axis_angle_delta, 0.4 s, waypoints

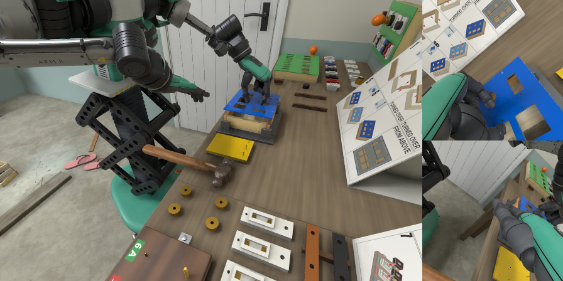R 354 -197 912, 0 5 -100, 2 100 5, 21, tips 56 104 74, 27 142 99, 5 137 116, -15 131 110, -40 123 85. L 510 20 881, -1 1 -100, -100 1 1, 16, tips 15 -25 124, 15 -68 125, 6 -45 63, -10 -43 56, -22 -42 51. Base. Camera 615 -569 1185, -32 72 -62, 92 39 -2

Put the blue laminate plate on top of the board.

right position: 0.0 0.0 0.0; thumb: 0.0 0.0 0.0; index: 0.0 0.0 -0.1; middle: 0.0 0.0 0.0; ring: 0.0 0.0 0.0; little: 0.0 0.1 -0.1
left position: 0.0 -0.1 -1.0; rotation: 0.99 0.04 0.13 3.7; gripper: 0.1; thumb: 0.1 -1.8 -0.5; index: 0.2 1.7 -0.5; middle: 0.0 0.0 0.0; ring: 0.0 0.0 0.0; little: 0.1 0.1 0.1
base: 0.0 0.0 0.0
